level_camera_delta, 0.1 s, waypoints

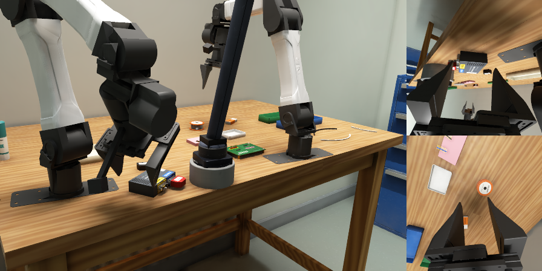R 30 164 1125, -18 98 -11, -96 -15 24, 48. L -122 262 607, 13 81 57, -92 -12 37, 75. Camera 313, 1 28 96, 100 -3 0

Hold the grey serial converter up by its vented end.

R501501500500498499501 L497497507507492496500
